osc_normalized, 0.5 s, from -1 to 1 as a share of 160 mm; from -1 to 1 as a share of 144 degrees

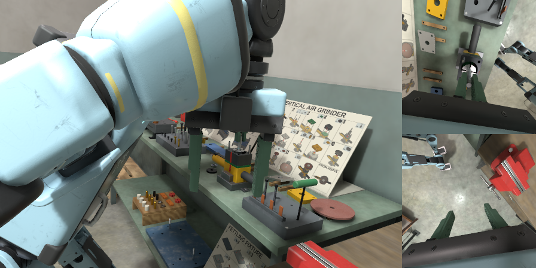R 344 -382 258, -1 -1 -100, 100 0 -1, 68. L 429 229 166, 0 0 -100, -87 -50 0, 11. Base. Camera 314 -738 407, -2 97 -24, 100 3 7

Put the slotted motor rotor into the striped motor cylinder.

[0.000, 0.000, 0.000, 0.000, 0.000, 0.000, -0.24, -0.001, -0.001, -0.030, 0.000, 0.000, 0.000, 1.00, 0.000, 0.000, 0.000]
